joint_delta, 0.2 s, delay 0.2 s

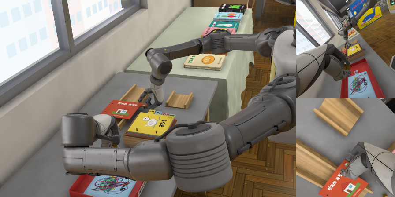R joints 56 54 -56 93 -117 78 49, 674 -240 38, 81 -1 -59, -59 1 -81, 11, tips 15 32 134, 17 71 135, 7 47 80, -11 44 71. L joints 74 89 -91 95 -18 57 89, 554 315 213, 0 -31 -95, -17 94 -30, 16, tips 16 -33 134, 26 -65 135, 7 -65 134, -11 -47 60. Torso joints 651. Base. Camera 139 1069 816, 32 -82 -47, -94 -34 -5

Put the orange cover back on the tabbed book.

R440537502654267419652489t504535486i506466485m500500494r500500495 L500500500499500500500485t494486496i498507498m500506497r500501500 B500500500
